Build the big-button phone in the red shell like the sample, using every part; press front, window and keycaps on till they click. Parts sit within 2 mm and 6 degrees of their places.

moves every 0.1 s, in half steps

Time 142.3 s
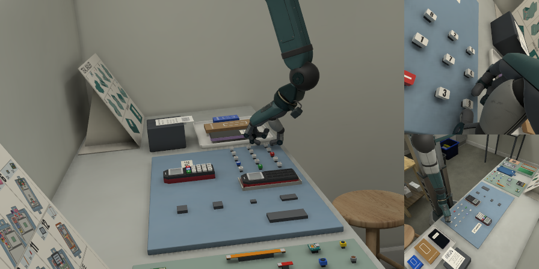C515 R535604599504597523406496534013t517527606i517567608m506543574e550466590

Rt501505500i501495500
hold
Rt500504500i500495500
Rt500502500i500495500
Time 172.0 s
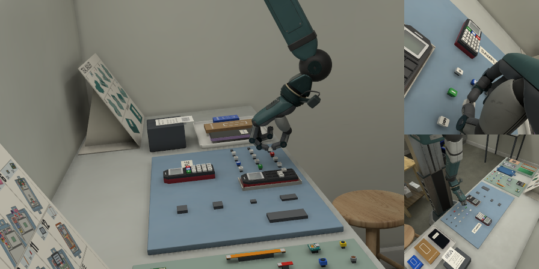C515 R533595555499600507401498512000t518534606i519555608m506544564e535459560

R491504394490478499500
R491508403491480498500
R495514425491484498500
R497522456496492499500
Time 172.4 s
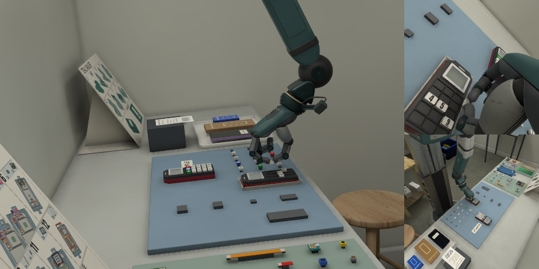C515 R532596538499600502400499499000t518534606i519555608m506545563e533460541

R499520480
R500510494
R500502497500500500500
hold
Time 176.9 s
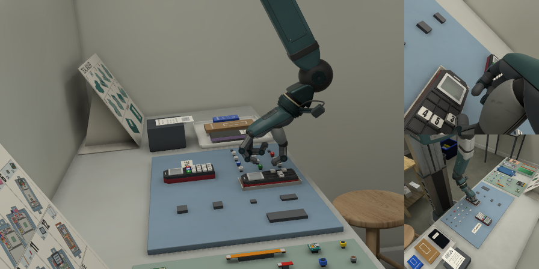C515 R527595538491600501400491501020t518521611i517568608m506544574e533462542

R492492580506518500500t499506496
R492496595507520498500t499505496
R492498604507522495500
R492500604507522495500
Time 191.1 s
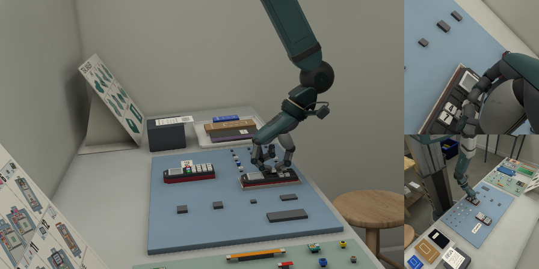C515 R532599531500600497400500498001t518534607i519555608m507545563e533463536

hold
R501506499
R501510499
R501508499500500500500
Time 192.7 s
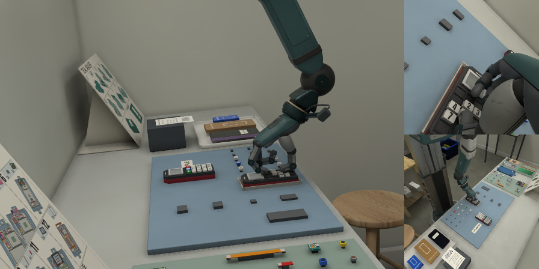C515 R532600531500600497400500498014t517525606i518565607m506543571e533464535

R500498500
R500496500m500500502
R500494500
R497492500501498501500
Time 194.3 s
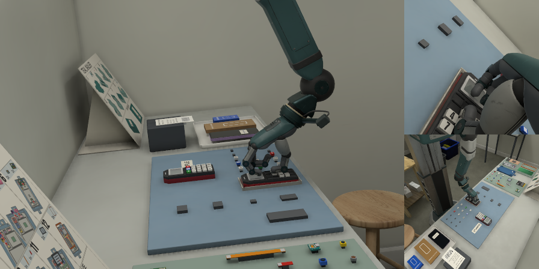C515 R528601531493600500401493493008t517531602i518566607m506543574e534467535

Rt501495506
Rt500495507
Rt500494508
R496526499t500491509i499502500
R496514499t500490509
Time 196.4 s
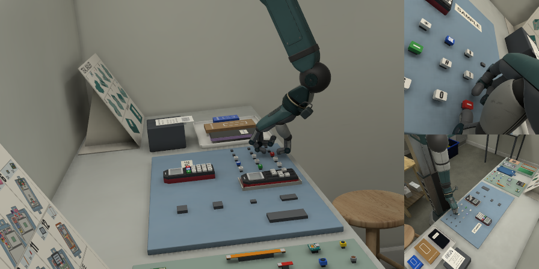C515 R537604577500599510406496533014t517526607i517568607m506543574e543468577

hold
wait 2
Rt500503500i500495501
hold
Ri501495500
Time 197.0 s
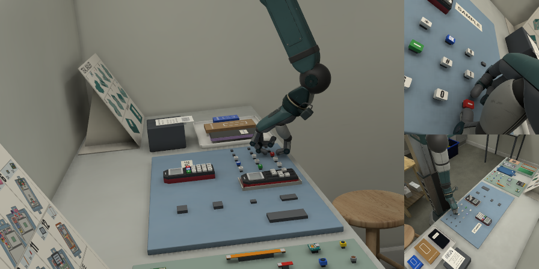C515 R537604577500599510406496533010t517528607i517564609m506543574e543468577

Rt501503500i501494500
Ri501494500
Rt500503500i500495500
Rt500503499i501494499
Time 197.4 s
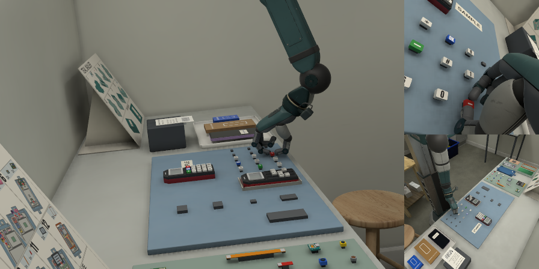C515 R537604577500599510406496533004t518531607i518558609m506543574e543468577

Rt500503499i501494499
Rt500503500
Rt500499500i500499500
Rt500502499i500498498m500500499
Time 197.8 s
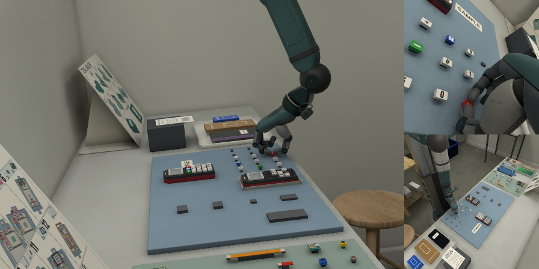C515 R537604577500599511406496533001t518533607i519555609m506543574e543468577

Rt500504498i500496497m500500497
Rt501505498i501495497
Rm500500497
R500494500t500505498i501493497m500500497
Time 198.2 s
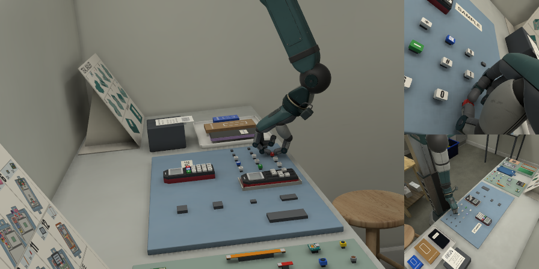C515 R537604577500599510406496533000t518534606i519555608m506543571e543468577

R500480500m500500497
R498466485499496501500t500506497m500500497
R491456459497490500500
R485464433496484499500m500500497
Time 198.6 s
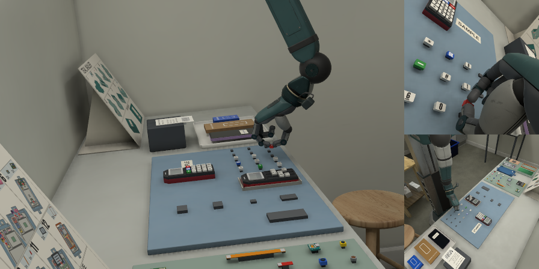C515 R536596571499600509404497528000t518534607i519554609m506543568e540462574

R483480409494478500500
R481494396493474499500m500500497
R479498392493472499500
R478502393493474499500
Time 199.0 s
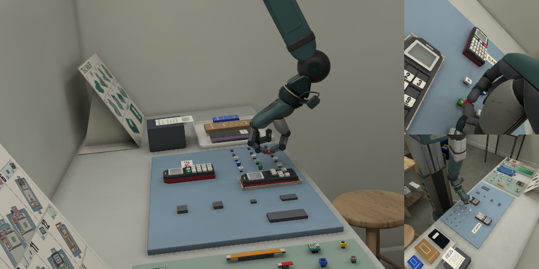C515 R531595549499600504400498509000t518534607i519554609m506543564e534459555

R480506400493476499500t500506497m500501498
R485514421494482497500
R494522454496490499500
R498520479
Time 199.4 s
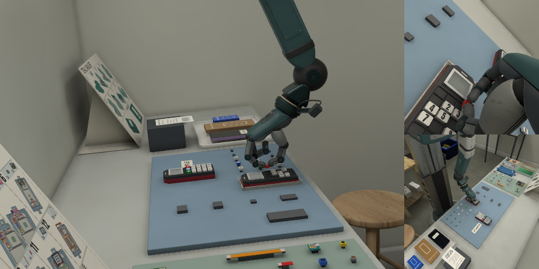C515 R529598536500600501400500498000t518534607i519554609m506544563e533461540

R498510493500498500500
hold
hold
hold
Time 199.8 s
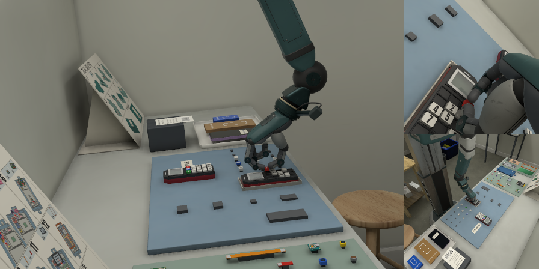C515 R528599535500600501400500497000t518534607i519554609m506544563e533462539

R500504500
R501508499
R501506499
R500502500
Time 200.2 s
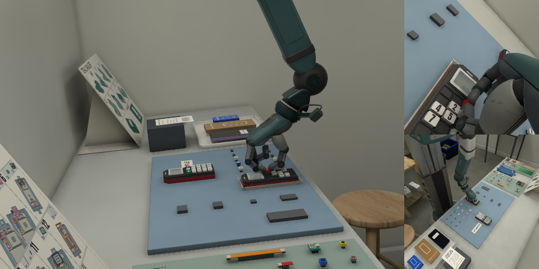C515 R529600535500600501400500497000t518534607i519554609m506544563e533463539

hold
hold
R499500501
R499502501
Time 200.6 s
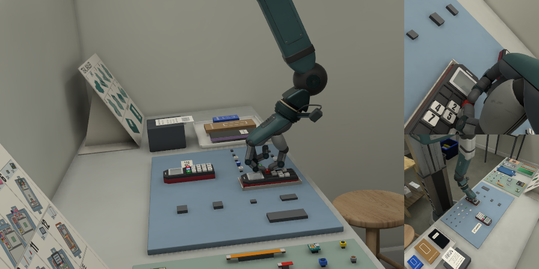C515 R528600535500600501400500497000t518534607i519554609m506544563e533463539

hold
hold
Rt499504498i501495497
Rt500501499i501498499
R500500500t500499500i500501500
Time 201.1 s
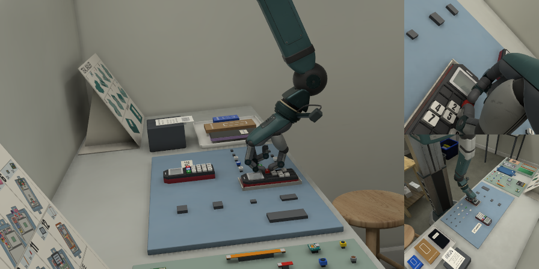C515 R528600535500600501400500497000t518534607i519554609m506544563e533463539

Rt500496500i499503500
Rt500494500i499506500
Rt499491500i498511499m500499505
Rt499493501i499509499m500498507
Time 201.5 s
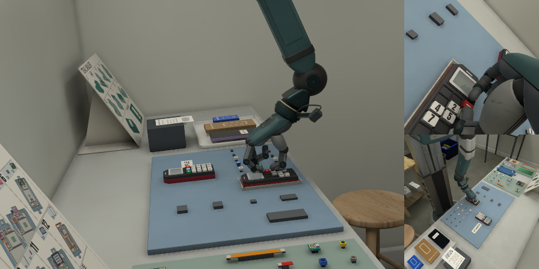C515 R528600535500600501400500497009t518528606i518560608m506544563e533463539

Rt499497500m500499509
hold
Rm500501504
R500498500m500501503
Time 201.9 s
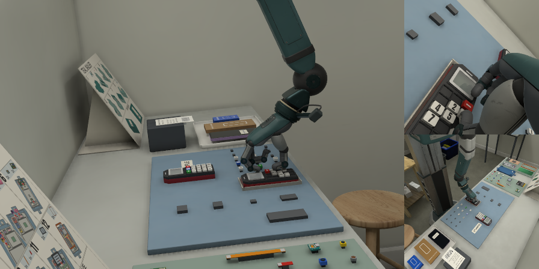C515 R528600535500600501400500497014t517525607i517566608m506543572e533463539

R500494500
R499492501t500502500
R497492500499500501500t500503500i500499500
R494490500499500504500
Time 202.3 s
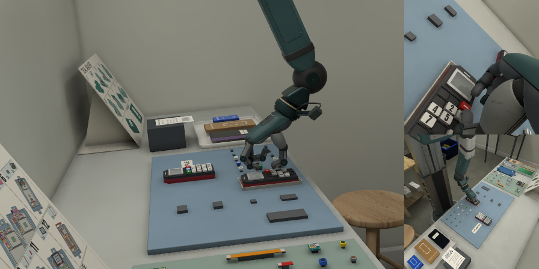C515 R528599535499600501400499497013t517527607i517566608m506544574e533462539

R487494499499502510500
R483500498498502511500
R486504498499502510500
R490508499499500507500
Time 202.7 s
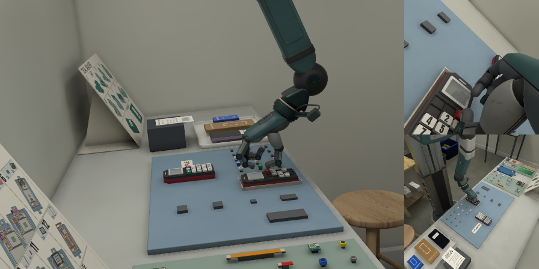C515 R525598535492600500400492499011t517528607i517566608m506544574e533464539

R496518499499500504500
R499524499
R500526500t501500501
R499532501
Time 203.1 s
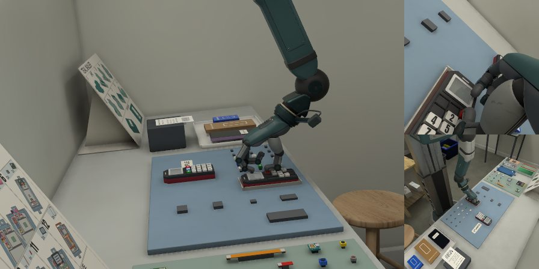C515 R525601535490600500400490499010t516529603i517565608m506544574e534467539

R496530502
Rt502497505
Rt502496506
Rt502495507
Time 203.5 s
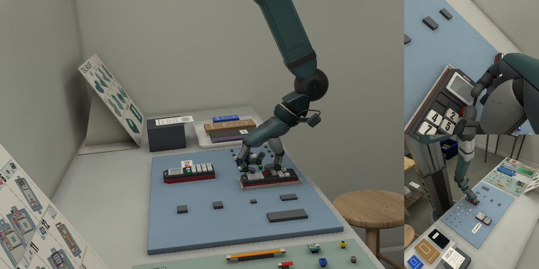C515 R525601535492600500400492499008t517531602i517565608m506544574e534466539

R493526499t502493507i500502500
R493516499t502492508
R494502500t502491508
R497484503t502492508
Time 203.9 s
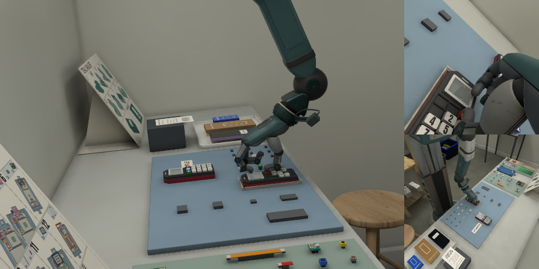C515 R524600535491600500400491499013t517528606i517567608m506544574e533465539

R501468511500502503500t502493506
R502468534501508501500t501497501
R501480561503516500500t499503497
R500492584503522497500t499505495
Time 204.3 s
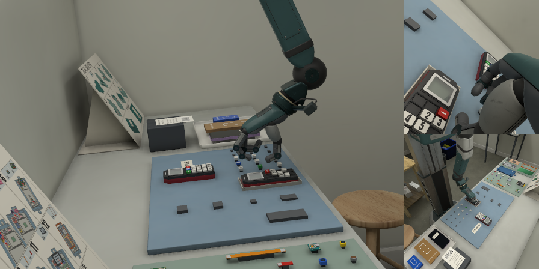C515 R524595540491600501400491503019t519522611i517567608m506544574e533460545

R500498598504524496500
R501500603504526496500t499502498
R501500603504524496500
R502510593504522496500
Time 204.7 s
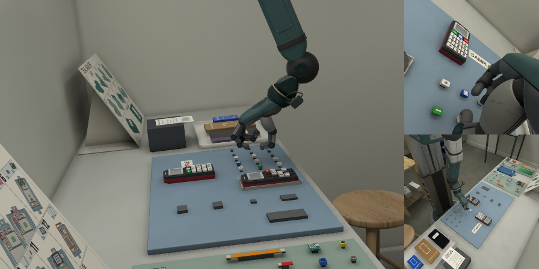C515 R525594561495600504402494521014t518526607i517567608m506544574e536458564

R501522579501518496500
R501532555503512497500
R502536534501506499500
R502532515
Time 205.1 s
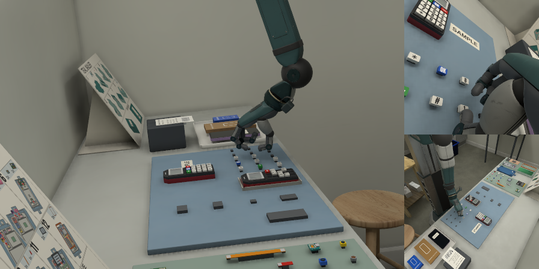C515 R525600575498600506405496532014t517526606i517567608m506544574e540463573

R502526504
R501514501
hold
R500500500500500500500
hold
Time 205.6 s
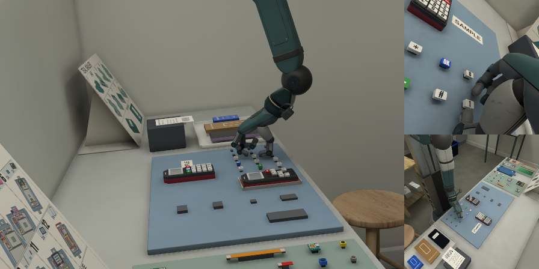C515 R525604576498600507406496533014t517526606i517567608m506544574e540466573

Rt500504500i500495500
hold
Ri500495500
Rt501503500i501495500
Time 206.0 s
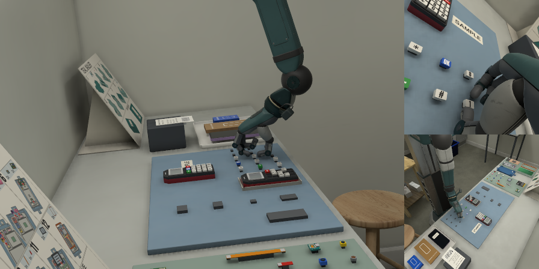C515 R525604576498600507406496533008t517530607i518563608m506544574e540466573

Ri501495500
Rt500502500i500495500
Rt500503500i501495500
Rt500503500i501495500
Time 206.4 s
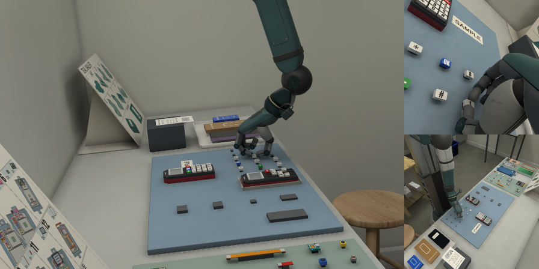C515 R525604576498600507406496533003t518533607i518557608m506544574e540466573

Rt500503500i501495500
Rt500499499i500499499
Rt500501498i500498498m500500499
Rt500504497i500496496m500500497
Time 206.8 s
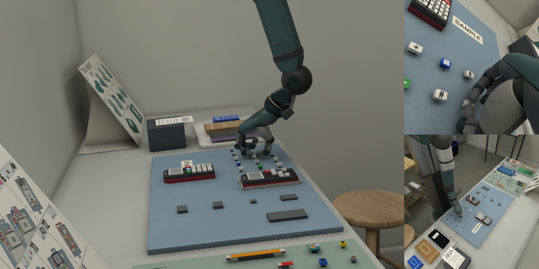C515 R525604576498600507406496533001t518533606i519555608m506544574e540466573

hold
R500488500i501496498m500500497
R501474496t500505498i501494497m500500497
R505462477499496501500m500500497
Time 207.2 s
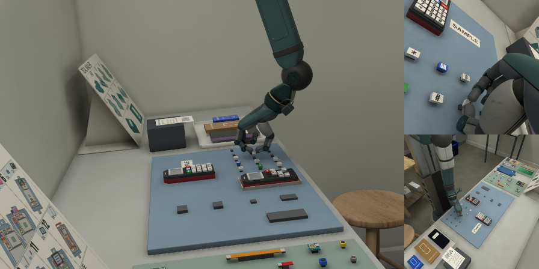C515 R525600575498600506406496532000t518534606i519555608m507544570e540463573

R508458456497492500500m500500497
R509470430494488500500
R513486409493484499500m500500497
R515496400493480499500
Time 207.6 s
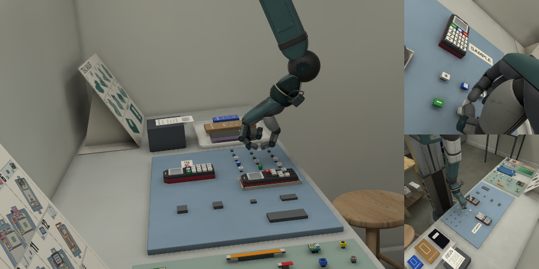C515 R527595562498600503403497524000t518534606i519555608m507544567e535458563

R515498397493478499500
R516500396493476499500m500500497
R515502395493476499500
R515506403493478499500
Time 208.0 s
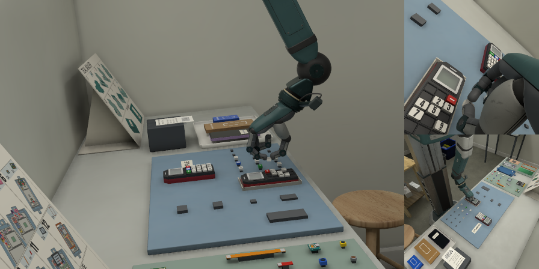C515 R531595537499600497400499505000t518534606i519555608m507544564e533459544

R512512419494482497500
R507518447496488499500
R506520473497494500500
R502514489
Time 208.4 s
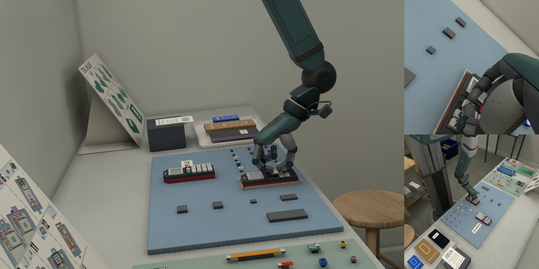C515 R532599527499600495400499497000t518534606i519555608m507544563e533463532

hold
hold
hold
R500506500
R499512499
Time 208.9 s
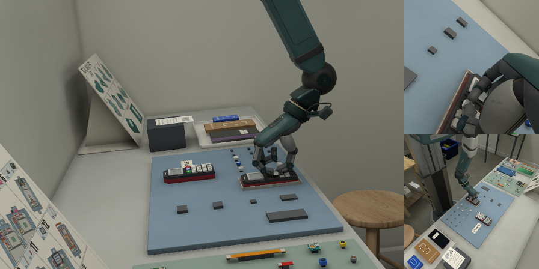C515 R532600527499600494400499497000t518534606i519555608m507544563e533464532

hold
hold
hold
Rt501504498i501495498m500501499
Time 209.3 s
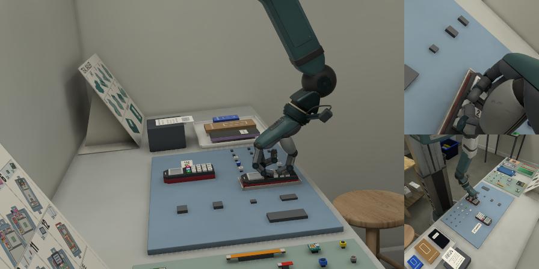C515 R532600527500600494400499497000t517534606i519555608m507544563e534465532

Rt500501499i500498499m500501500
Rt500499500i500501500m500499500
Rt500496500i500503500m500499501
Rt500494500i499506500
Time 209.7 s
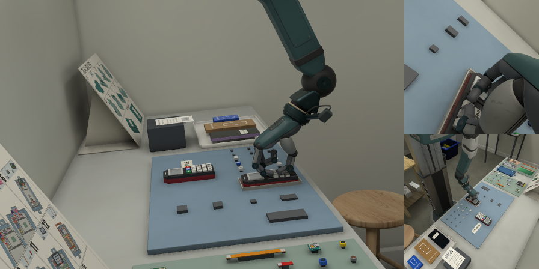C515 R532600527499600494400499497001t518533606i519556608m507544563e534465532

Rt500492500i499510500m500500505
Rt500495500m500500506
Rt500496501m500500506
Rt500499500m500500506
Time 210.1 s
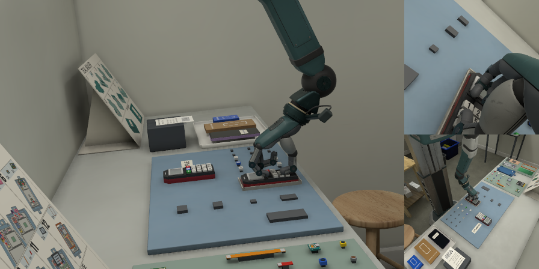C515 R532601527499600494400499497013t517526606i518565608m507544569e534465532

hold
R501498501m500500503
R500496500
R499494501t500502500m500500501
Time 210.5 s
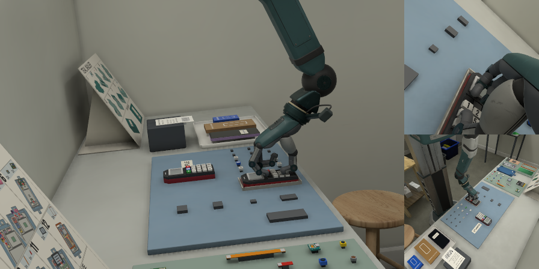C515 R532600527499600494400499497014t518526606i518566608m507543573e534464532

R497490500501498501500
R496488499502496504500
R490494496503494508500t500501500
R484498497505492510500
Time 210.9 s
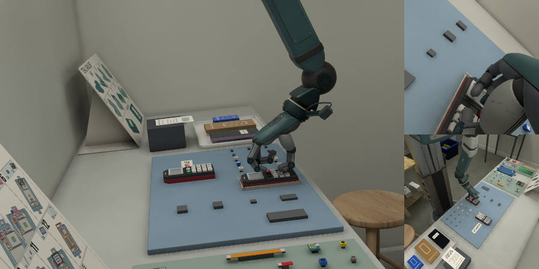C515 R531598527496600496400496495012t518528606i518566608m507543574e533463531

R484502497506490511500
R486506498505492510500
R491516498
R499524499
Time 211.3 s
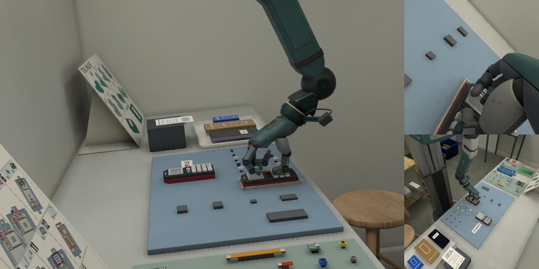C515 R528600526490600499401490489011t518528606i518566608m507543574e534466531

R501526501
R500532500
R497530500
R497530500500500503500t501497504
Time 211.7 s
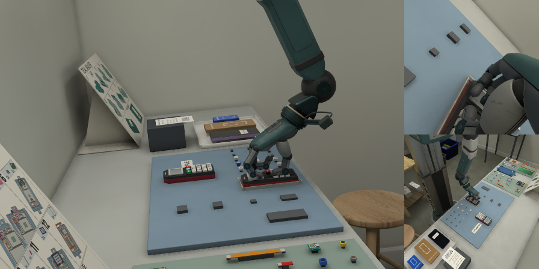C515 R528601526492600499401492489009t517531602i518566608m507543574e534467531

R497528500t501496505
Rt501495506
Rt501495507
R497526500t501492508i500501500
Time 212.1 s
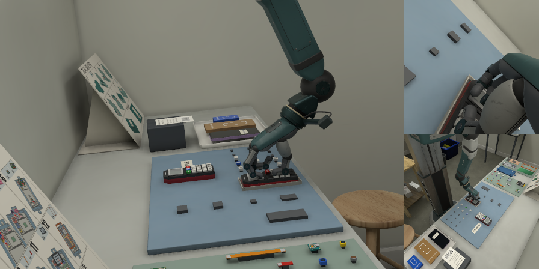C515 R528601526493600499401492489009t517531602i518566608m507543574e534467531

R497516500t501491509
R497504500t501490509
R499484501t500490508
R499468510500502503500t500490506
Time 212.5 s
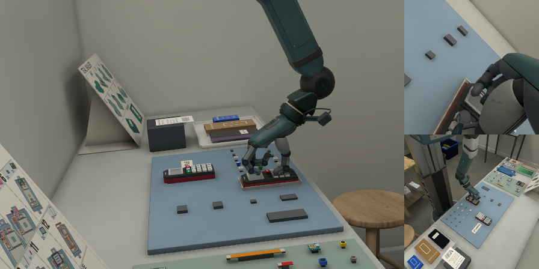C515 R528598527491600499401491489017t518523611i518567608m507543574e534465531

R492468530500510503500t500496502
R483480555500518500500t500504497
R475492578501524499500t500506495
R472498593503526497500
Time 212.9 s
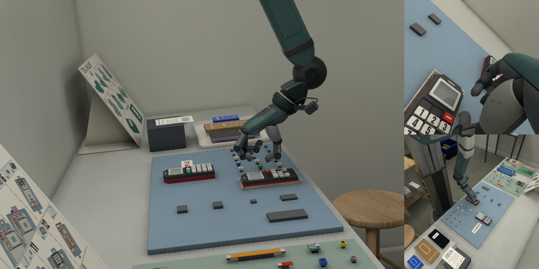C515 R524594540492600501400492503015t518525608i518567608m507543574e533460541

R471498598503526497500
R469498599500526497500
R469500599500526497500
R471502598501522496500
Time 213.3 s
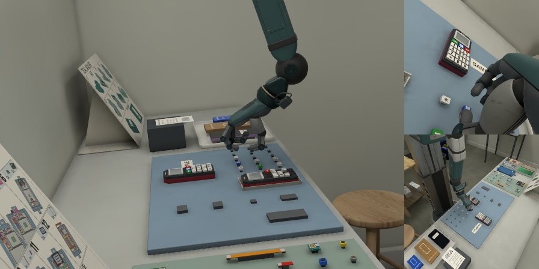C515 R518594558494600502402494521014t518526607i518567608m507543574e534457559

R474510588501518496500
R479522573501516499500
R487532550501510499500
R493536529501506499500
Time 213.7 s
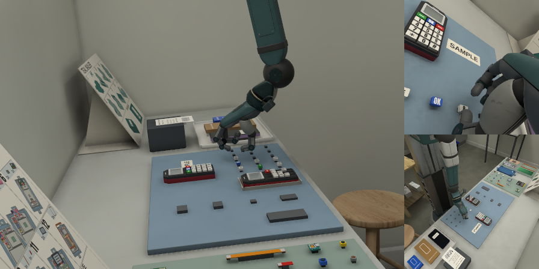C515 R513600574497600503405496532014t518526607i518567608m507543574e538459569

R498534514
R500526506
R501514501
hold
